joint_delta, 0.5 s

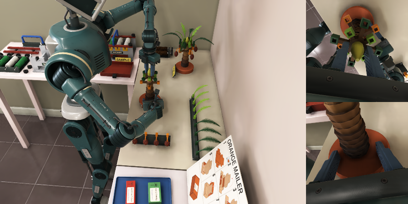R joints 50 28 -91 89 -50 33 -89, 346 81 903, -20 89 -40, 97 22 0, 70. L joints 108 36 -107 125 99 -77 137, 339 104 1080, 0 1 -100, 77 -64 0, 31. Torso joints 502. Base. Camera 429 -978 1823, -5 75 -66, 100 7 0

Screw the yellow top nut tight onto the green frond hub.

R503497486493488494507500 L501500501499501499498489 T499 B500500500
